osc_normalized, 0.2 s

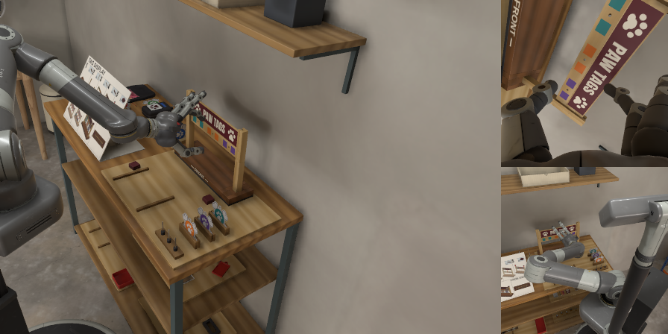R 640 -183 235, 86 -39 -33, 45 29 84, 85, tips 0 -62 176, 30 125 157, 0 47 178, -30 124 157. Base. Camera -377 -841 937, 75 33 -57, 47 -88 10

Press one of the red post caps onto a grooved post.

[-0.027, -0.019, -0.028, -0.074, 0.168, 0.068, 0.14, 0.000, 0.038, 0.000, 0.000, 0.000, 0.000, 0.000, -0.044, 0.000, 0.000, 0.000, 0.000, 0.000, 0.000, 0.000]
